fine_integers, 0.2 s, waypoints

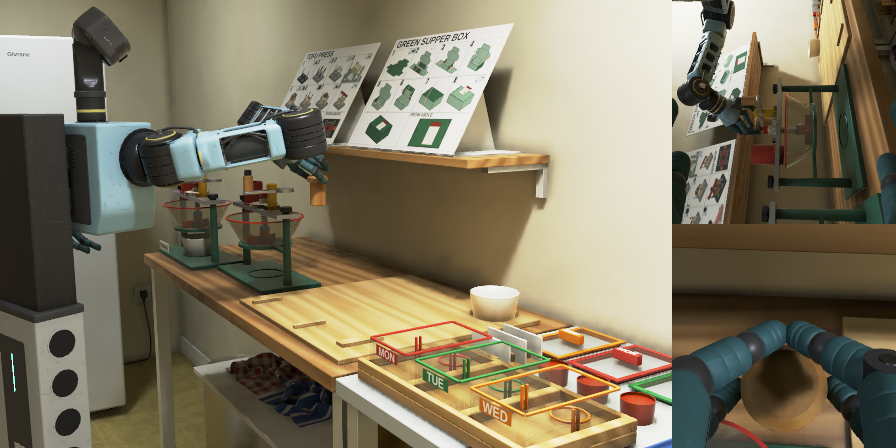R 549 -214 277, 75 -23 -62, -29 -96 1, 0, tips 19 -5 130, 19 8 130, -19 32 131, -19 -32 131. L 164 236 155, 21 -98 3, 3 -3 -100, 112, tips 19 66 131, 19 -66 131, -19 -66 131, -19 66 131. Base. Camera -824 -1454 448, 75 65 -16, 65 -76 -1
54948,-21446,27711,26802,-3975,13032,0,1899,-545,13020,1857,789,13007,-1857,3167,13099,-1857,-3218,13095,16439,23573,15477,-1954,20635,-21283,11170,1855,6610,13104,1857,-6606,13105,-1857,-6606,13105,-1857,6614,13102,0,0,0

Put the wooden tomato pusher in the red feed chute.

54301,-15433,30792,27225,-2967,13265,0,1901,-316,12975,1857,466,12869,-1857,2558,13024,-1857,-2604,13006,16431,23589,15477,-1950,20656,-21260,11170,1855,6610,13104,1857,-6606,13105,-1857,-6606,13105,-1857,6614,13101,4,15,6
